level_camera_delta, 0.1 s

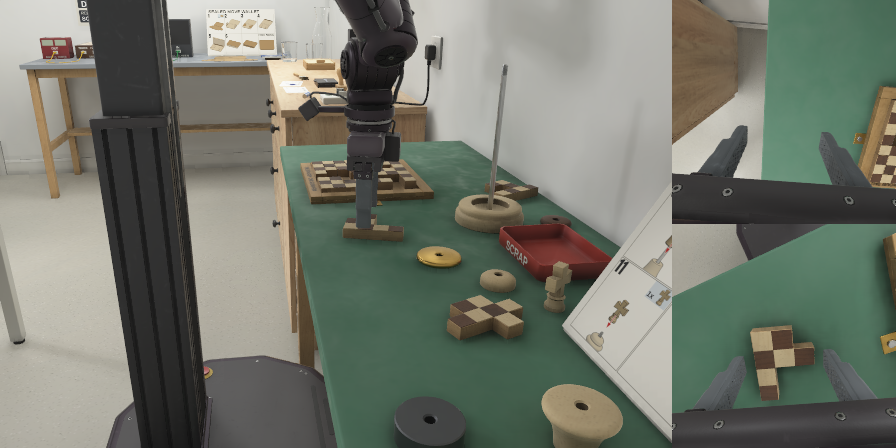R 47 289 790, 0 100 0, 16 0 99, 79. L 73 173 1315, 1 100 0, 13 0 -99, 73. Base. Camera 325, 0 37 93, 100 0 0

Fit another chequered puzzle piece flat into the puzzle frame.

R501510500500500500500 L500500500 B500500500
